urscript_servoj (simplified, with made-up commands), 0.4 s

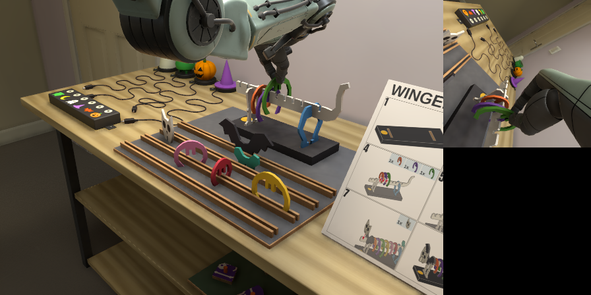R joints -27 25 67 45 -60 -90, 619 426 174, 37 26 -89, -17 96 21, 0, tips 19 46 148, 23 63 150, 8 54 76, -14 52 67. Torso joints 777. Base. Camera 108 -402 464, 36 82 -44, 91 -41 -1
servoj([-0.4709, 0.4439, 1.1776, 0.7846, -1.0444, -1.5746])
rq_move(255)
set_thumb([0.019, 0.046, 0.148])
set_index([0.023, 0.063, 0.150])
set_middle([0.008, 0.054, 0.076])
set_ring([-0.014, 0.052, 0.067])
set_torso([0.777])
set_base([0.000, 0.000, 0.0000])

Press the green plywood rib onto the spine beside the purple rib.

servoj([-0.4690, 0.4410, 1.1331, 0.8116, -1.0057, -1.6150])
set_thumb([0.027, 0.078, 0.133])
set_index([0.028, 0.032, 0.133])
set_base([0.000, 0.000, 0.0003])
